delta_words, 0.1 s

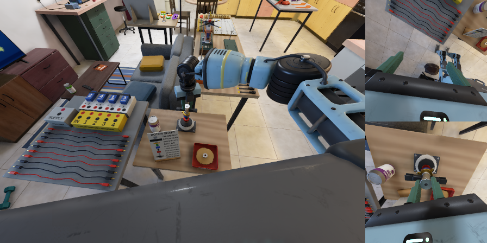R 22 466 419, 0 100 -1, 97 0 24, 26. L -458 142 64, 0 100 0, 99 0 16, 110. Base. Head -9 55. Camera 652, 0 82 57, 100 0 0

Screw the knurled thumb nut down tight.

R left 1 cw 28 close 12 L right 0 B500500500
